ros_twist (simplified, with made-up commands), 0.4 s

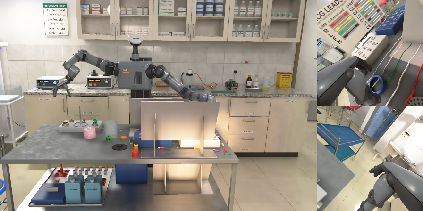R 439 -482 220, -1 0 -100, 39 -92 -1, 96, tips 17 -13 122, 29 106 123, 6 107 125, -18 107 121. L 445 653 44, 0 1 -100, -100 6 0, 69, tips 16 -4 124, 27 -90 125, 6 -90 124, -13 -40 66. Base. Camera 2264 760 656, -94 -23 -24, -24 97 2

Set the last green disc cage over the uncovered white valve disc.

right_twist: {linear: {x: 0.000, y: 0.000, z: 0.000}, angular: {x: 0.00, y: 0.00, z: 0.00}}
right_gripper: {position: 0.096}
right_thumb: {thumb_x: 0.000, thumb_y: 0.000, thumb_z: 0.000}
right_index: {index_x: 0.000, index_y: 0.000, index_z: 0.000}
right_middle: {middle_x: 0.000, middle_y: 0.000, middle_z: 0.000}
right_ring: {ring_x: 0.000, ring_y: 0.000, ring_z: 0.000}
left_twist: {linear: {x: -0.002, y: 0.000, z: -0.060}, angular: {x: 0.01, y: 0.02, z: 0.00}}
left_gripper: {position: 0.069}
left_thumb: {thumb_x: 0.000, thumb_y: 0.000, thumb_z: 0.000}
left_index: {index_x: 0.000, index_y: 0.000, index_z: 0.000}
left_middle: {middle_x: 0.000, middle_y: 0.000, middle_z: 0.000}
left_ring: {ring_x: 0.000, ring_y: 0.000, ring_z: 0.000}
cmd_vel: {linear: {x: 0.000, y: 0.000}, angular: {z: 0.000}}
